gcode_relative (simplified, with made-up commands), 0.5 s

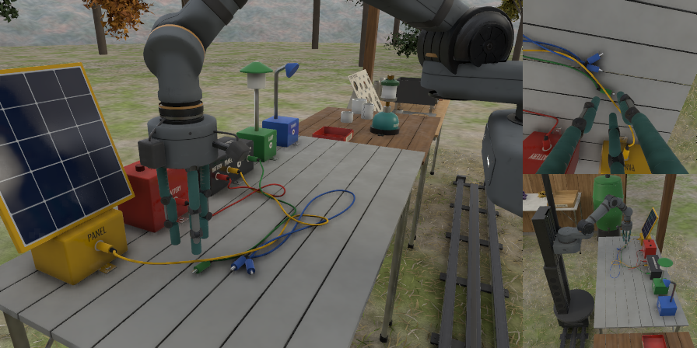R 566 243 869, 0 0 -100, -77 64 0, 40. Base. Camera 217 681 1195, 42 -83 -36, -89 -45 0

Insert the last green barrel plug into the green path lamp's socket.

G91 G1 X-3.0 Y-34.5 Z-12.3 A0.0 B0.0 C-0.4 S30.4
